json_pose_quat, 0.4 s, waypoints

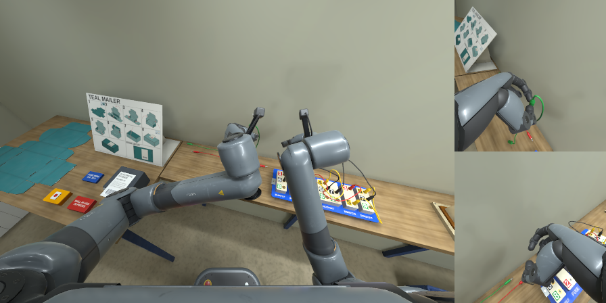R 520 -226 241, 59 40 -70, 40 -90 -17, 11, tips 17 27 107, 26 65 109, 6 44 75, -13 40 67. L 517 -78 285, 55 -65 -52, -67 -72 19, 0, tips 17 -36 108, 25 -57 109, 6 -45 63, -14 -43 56. Base. Head 0 48. Camera 129 0 623, 67 0 -74, 0 -100 0
{"right": {"position": [0.520, -0.226, 0.241], "rotation": [0.155, -0.908, -0.162, -0.355], "gripper": 0.011, "thumb": [0.017, 0.027, 0.107], "index": [0.026, 0.065, 0.109], "middle": [0.006, 0.044, 0.075], "ring": [-0.013, 0.040, 0.067]}, "left": {"position": [0.517, -0.078, 0.285], "rotation": [0.256, 0.827, -0.274, 0.419], "gripper": 0.000, "thumb": [0.017, -0.036, 0.108], "index": [0.025, -0.057, 0.109], "middle": [0.006, -0.045, 0.063], "ring": [-0.014, -0.043, 0.056]}, "base": [0.000, 0.000, 0.000], "head": [-0.001, 0.836]}

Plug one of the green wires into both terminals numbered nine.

{"right": {"position": [0.520, -0.226, 0.242], "thumb": [0.017, 0.028, 0.107], "index": [0.025, 0.065, 0.109], "middle": [0.006, 0.043, 0.075], "ring": [-0.013, 0.039, 0.067]}, "left": {"position": [0.535, -0.004, 0.216], "rotation": [0.215, 0.862, -0.269, 0.371], "thumb": [0.020, -0.049, 0.100], "index": [0.024, -0.045, 0.102]}}
